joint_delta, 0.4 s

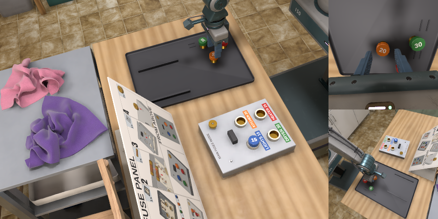R joints 2 32 3 109 -2 39 2, 543 0 63, 1 0 -100, 0 -100 0, 47. Torso joints 480. Camera 906 787 999, -11 -55 -83, -93 34 -11

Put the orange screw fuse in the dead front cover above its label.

R496531498501498469504500
